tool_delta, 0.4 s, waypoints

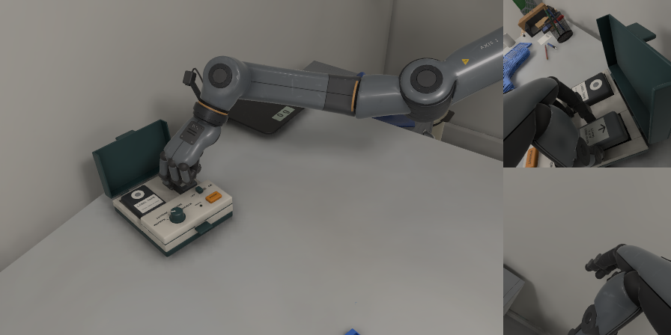R 347 545 1650, 0 100 0, -83 0 56, 96, tips 17 -13 122, 29 106 124, 6 107 125, -18 107 121. L -148 736 877, -8 99 8, 62 -1 78, 19, tips 16 -20 123, 25 -66 125, 6 -45 63, -14 -43 56. Camera 783, -1 63 78, 100 2 0

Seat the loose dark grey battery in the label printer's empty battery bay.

R500501500 L502502488500499500504t500503500i500497500m500500500r500500500
